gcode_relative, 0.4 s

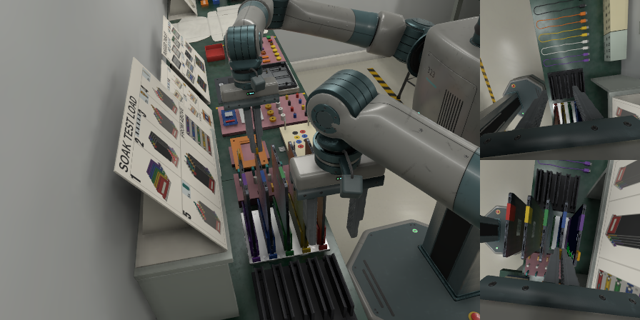R 599 -26 286, 1 16 -99, 100 -6 0, 5. L 542 325 355, 0 0 -100, 100 -6 0, 60. Camera 720 712 893, -8 -75 -65, -97 20 -11

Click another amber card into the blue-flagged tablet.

T1 G91 G1 X-0.3 Y0.5 Z-3.2 A0.0 B0.0 C0.0 S0.0
